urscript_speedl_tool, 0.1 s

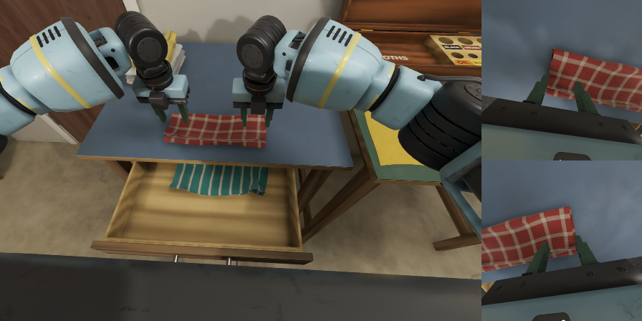R 41 400 380, 2 100 8, 100 -1 -4, 49. L -178 399 394, -1 100 8, 100 1 -4, 50. Base. Head 3 57. Camera 1230, 0 84 54, 100 0 0

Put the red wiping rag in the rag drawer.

speedl(in_tool([0.008, -0.001, 0.025, 0.00, 0.00, 0.00]), a=5) # right
rq_move(140) # right
speedl(in_tool([0.003, -0.003, 0.024, 0.00, 0.00, 0.00]), a=5) # left
rq_move(139) # left
set_base([0.000, 0.000, 0.00])
set_head([0.00, 0.00])
